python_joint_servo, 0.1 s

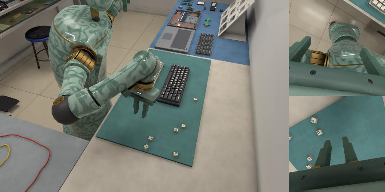R joints 151 81 -107 114 -152 162 -102, 427 -448 120, -9 -15 -98, -88 47 1, 26. L joints 156 43 -69 118 -89 146 -144, 301 176 292, 0 0 -100, 0 -100 0, 110. Torso joints 130. Base. Camera 479 -936 697, -5 71 -70, 100 7 0
right.servo_j([2.633, 1.415, -1.875, 1.990, -2.654, 2.828, -1.782])
right.gripper.move(0.026)
left.servo_j([2.729, 0.752, -1.210, 2.064, -1.553, 2.543, -2.508])
left.gripper.move(0.110)
torso.move(0.130)
base.move(0.000, 0.000, 0.000)

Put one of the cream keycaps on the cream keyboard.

right.servo_j([2.622, 1.407, -1.988, 1.785, -2.676, 2.742, -1.595])
left.servo_j([2.725, 0.753, -1.211, 2.066, -1.553, 2.540, -2.505])
torso.move(0.131)
